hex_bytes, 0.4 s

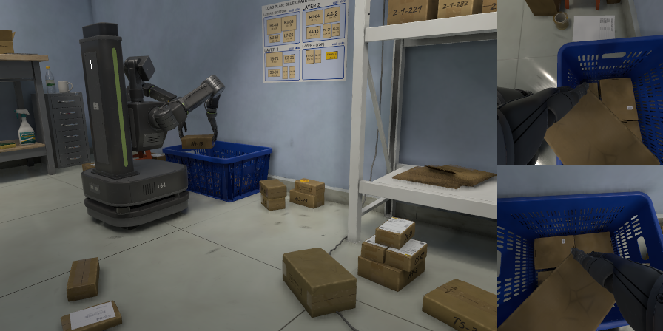R -271 304 2263, -70 70 15, 72 68 14, 21, tips 58 74 73, 26 104 95, 4 112 101, -17 105 96, -38 89 83. L -366 305 2268, 71 70 9, 70 -69 -20, 21, tips 57 -74 72, 26 -104 95, 4 -112 100, -17 -105 96, -38 -89 83. Base. Camera 673, -1 22 97, 100 3 0

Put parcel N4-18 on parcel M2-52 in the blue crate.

92976690F75DA75A51EAC80080080080080180E800800800800800800800800800A2C6D3794741577A65EA880080080080A7FC80C7FE7F77F4800800800800800800800800800
